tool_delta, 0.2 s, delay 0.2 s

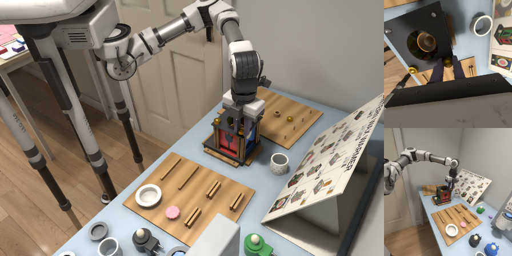R 101 609 660, 0 100 1, 76 1 -65, 22. Base. Camera 754, -6 66 75, 100 8 0

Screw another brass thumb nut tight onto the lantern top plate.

R500500500500499556478 B500500500
